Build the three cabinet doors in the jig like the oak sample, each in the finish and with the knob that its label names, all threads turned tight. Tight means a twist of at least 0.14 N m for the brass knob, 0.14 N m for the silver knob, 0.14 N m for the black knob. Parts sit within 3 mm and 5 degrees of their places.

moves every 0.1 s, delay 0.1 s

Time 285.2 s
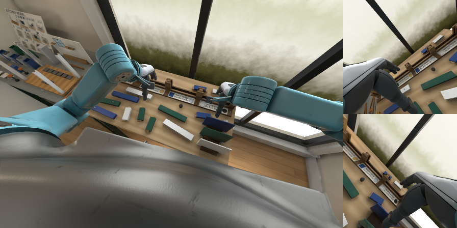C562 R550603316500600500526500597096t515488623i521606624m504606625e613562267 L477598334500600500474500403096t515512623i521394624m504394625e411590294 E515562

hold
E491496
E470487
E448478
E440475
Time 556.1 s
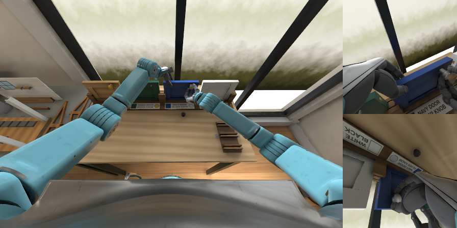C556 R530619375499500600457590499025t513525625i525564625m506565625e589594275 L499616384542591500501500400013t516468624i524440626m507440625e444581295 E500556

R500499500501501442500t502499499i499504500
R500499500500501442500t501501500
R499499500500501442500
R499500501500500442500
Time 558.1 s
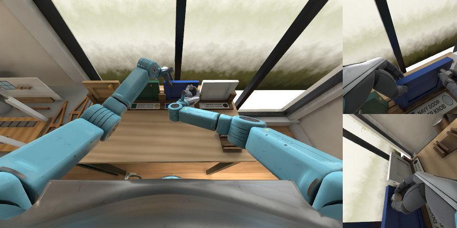C556 R530619375499500600584554501019t515529624i524563625m507564625e561587290 L500616384542591500501500400013t515468624i524440625m507440625e445581295 E500556

R500501500499500546500i498492498e529511487
R501501500500500540500
R501501500500500532500
R500501501500499518500
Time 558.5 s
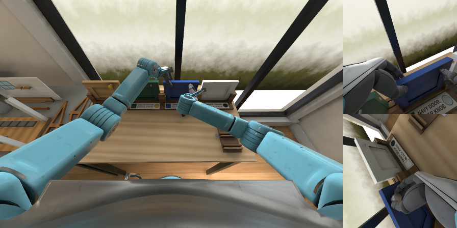C556 R530618375500500600536593500019t515529624i524563625m506563625e573590286 L500616384542591500501500400013t515468624i524440625m507440625e444581296 E500556

R500501500500499506500
R500501500500500501500
hold
hold
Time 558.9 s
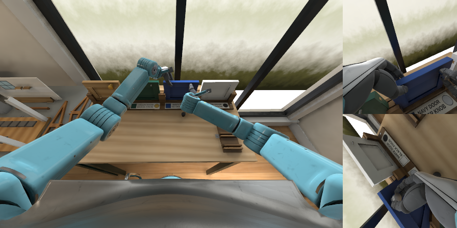C556 R530618375499500600526597500019t515529624i524563625m506563625e576591285 L500616384542591500501500400013t515468624i524440625m507440625e444581295 E500556

R500501500499500513500
R500501500499500528500
R500502500500500540500
R500502501500500547500
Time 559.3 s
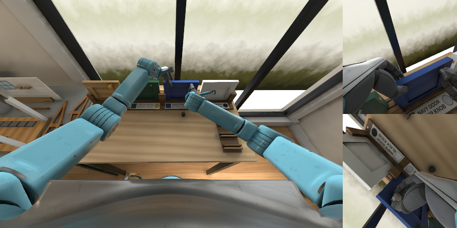C556 R530618375500500600500600500019t515529624i524563625m506563625e579592283 L500616384542591500501500400013t515468624i524440625m507440625e444581295 E500556

R500502500499499550500
R500501500499499550500
R500501500500500544500
R500501500500500535500t502512497i499495499m500496499
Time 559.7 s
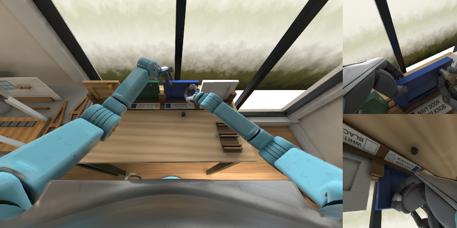C556 R530618375499500600435576499019t514529625i524562625m506563625e588595274 L499616384542591500501500400013t515468624i524440625m507440625e444581296 E500556

R500501500500500520500t501504499i500498500m500499500
R500501500500499504500t500499500i500501500m500501500e499501497
R499501501500499485500t500498500e495499504
R499501501500500469500t500498500i500502500m500502500
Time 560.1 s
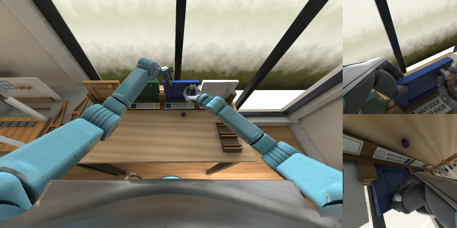C556 R530619375499500600421562499021t514527625i524563626m506564625e590597270 L500616384542591500501500400013t515468624i524440625m507440625e444581295 E500556

R500500500500500456500t500498500i500503500m500503500
R500500500501500447500t500497500i500504500
R500499501501500442500
R500499501501501441500m500501500
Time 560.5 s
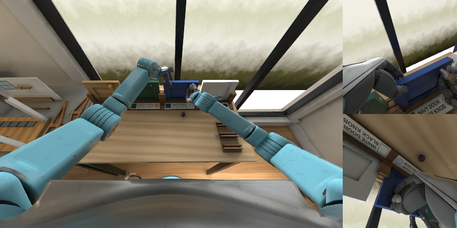C556 R530619375498500600476597500028t514523625i524567626m506567625e585594277 L499616384542591500501500400013t515468624i524440625m507440625e444581295 E500556

R500499501501501441500i500501500
R500499500500501442500t501501500i500501500m500501500
R500498500500501442500
R499498501501500442500t501502500m501501500
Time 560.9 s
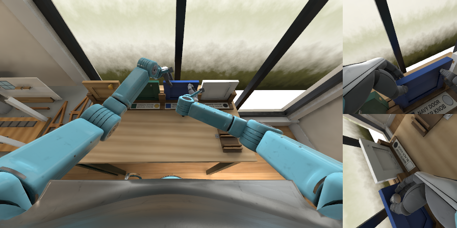C556 R530619375499500600557582500030t514523625i524568626m506567625e572590287 L500616384542591500501500400013t515468624i524440625m507440625e445581295 E500556

R499499501501500442500m501501500
R500499500501500444500t500505500i500497500m501498500
R500499500500501451500t500507500i500494500m500493500
R500500500500501460500
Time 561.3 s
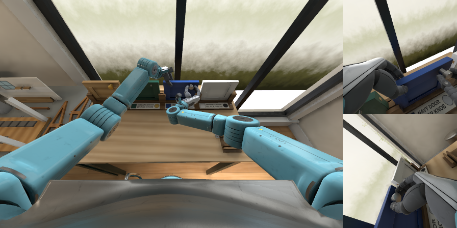C556 R530619375499500600599514501026t515526625i524567626m507567625e557587291 L500616384542591500501500400013t515468624i524440625m507440625e445581295 E500556

R500501500500500476500t500506500i500494500
R500501500500500491500t500505498i499498499m500499499
R500500500500500498500t501511497i499495498m500497498
R500500500500500501500t501516495i498492497m500494497 Li498514495
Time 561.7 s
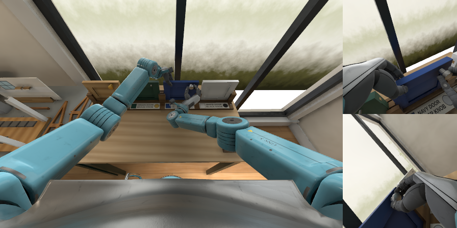C556 R530619375499500600599483501021t515529625i524564626m506564626e550587289 L499616384542591500501500400013t515468624i524440625m507440625e444581295 E500556

R500500501500500515500t501517495m500493497
R501501501500500531500i499491497m500492497
R501501500499500546500
R501501500499500554500
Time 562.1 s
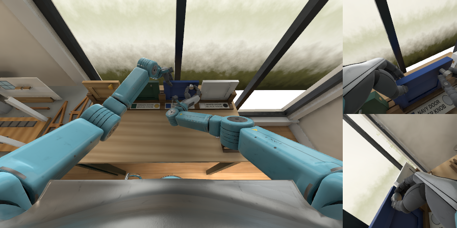C556 R530619375499500600599513501019t514530624i524564625m507564625e553587290 L500616384542591500501500400013t516468624i525440625m507440625e445581295 E500556

R501501500499500558500i498492498
R501501500500500558500
R500501500500500558500
R500502500499500558500
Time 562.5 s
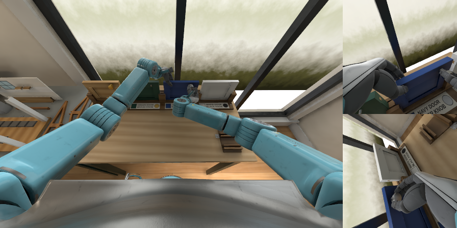C556 R530619375499500600556583501019t514530625i524563625m507563625e568589289 L500616384542591500501500400013t515468624i525440625m507440625e445581295 E500556

R500502500499500559500
R500502500499499559500
R500502500500499558500t503517495e527513471
R500502500500500557500
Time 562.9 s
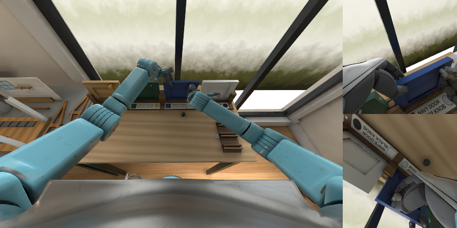C556 R530618375499500600474597500019t514529625i524563625m507563625e583593280 L499616384542591500501500400013t515468624i525440625m507440625e444581295 E500556

R500502500499500550500
R500502500500499540500t502513496i499494498m499495498
R500502500500499523500t501504499i500498499m500498499
R500502500500500505500t500499500i500501500m500501500
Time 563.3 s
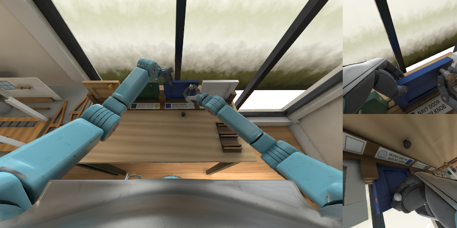C556 R530619375500500600420560500019t514529624i524563625m506564625e590597270 L499617384542591500501500400013t515468624i525440625m507440625e444581295 E500556

R499502501500500484500t500499500
R499502500500500468500t500498500i500502500m500502500e491498511
R499500500500499455500t500499500i500503500m500503500
R500500501500500446500t500497500i500504500m500504500
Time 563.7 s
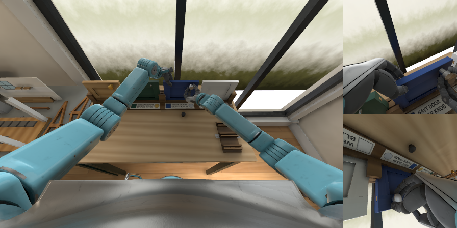C556 R530619375499500600440580500024t514526625i524565625m507565625e589596272 L499616384542591500501500400013t515468624i525440625m507440625e444581295 E500556

R500499501501500442500e473490527
R500499500501500441500t500498499i500502500m500501500
R500499500500500441500
R500499501500501441500t501501500
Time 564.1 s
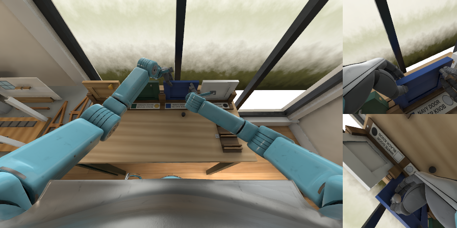C556 R530619375498500600518598500030t514523624i524568625m507568625e579592282 L500616384542591500501500400013t516468624i525440625m507440625e445581295 E500556

R499499501501501441500
R499499500501500442500m500501500
R500499500501500442500
R500500500501501444500t500504500i500497500m500497500
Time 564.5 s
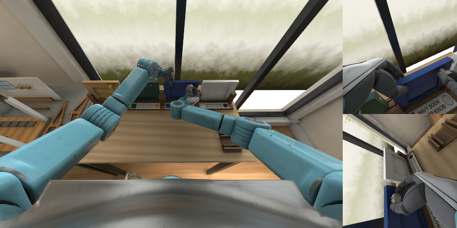C556 R530619375499500600586552501029t515524625i524569625m507569625e564588290 L500616384542591500501500400013t516468624i525440625m507440625e445581295 E500556

R499499500501501451500t500506500i500492500m500491500
R499499500500500460500t500506500m500490500
R500500500500500476500t500505500m500498500
R500500500500500491500t500504499i499498499m500499499
